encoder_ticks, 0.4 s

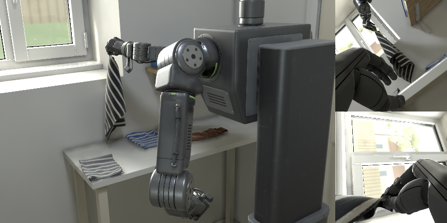R joints 78 -5 -73 49 162 34 -142, 769 101 1231, 91 -17 -38, 38 72 59, 0, tips 10 36 104, 17 40 105, 1 40 107, -10 38 102, -23 40 92. L joints -20 21 -46 86 -126 -58 136, 338 91 817, 86 -9 -50, -49 5 -87, 26, tips 12 -20 104, 17 -58 105, 3 -58 105, -11 -59 102, -23 -60 92. Torso joints 825. Base. Camera -655 707 1420, 82 -50 -29, -53 -85 -3
2938,1994,1221,2611,3891,2437,438,0,10,36,104,17,40,105,1,40,107,-10,38,102,-23,40,92,1825,2287,1522,3026,614,1390,3598,26,12,-20,104,17,-58,105,3,-58,105,-11,-59,102,-23,-60,92,825,0,0,2048

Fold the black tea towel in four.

2938,1995,1221,2611,3891,2437,438,0,15,59,94,15,27,99,4,32,102,-10,38,102,-23,40,92,1825,2287,1522,3026,614,1390,3598,26,12,-20,104,17,-58,105,3,-58,105,-11,-59,102,-23,-59,92,825,0,0,2048
